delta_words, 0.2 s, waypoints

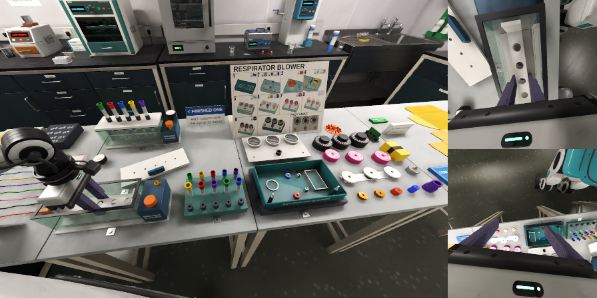R 414 149 106, 0 100 0, -99 0 16, 128. L -377 473 216, -1 100 0, 13 0 -99, 30. Base. Head 9 46. Camera 516, 0 72 70, 100 0 0

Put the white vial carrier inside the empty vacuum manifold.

R right 0 L down 5 tipaway 0 close 5 E500500
